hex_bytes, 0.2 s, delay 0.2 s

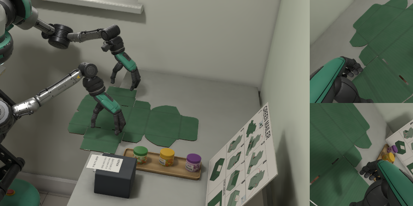R -76 916 1586, -15 98 -13, 99 15 0, 70, tips 15 4 125, 21 90 125, 4 89 125, -12 90 122, -27 91 109. L -35 916 1957, -15 99 2, -96 -15 24, 70, tips 15 -5 124, 21 -89 125, 4 -90 125, -12 -90 122, -28 -91 109. Base. Camera 975, 5 45 89, 99 -11 0

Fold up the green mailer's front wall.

7FE8068038008008004628008008008008008008008008008008008008008008008017F980380080080045E80080080080080080080080080080080080080080080080E7FE7FF
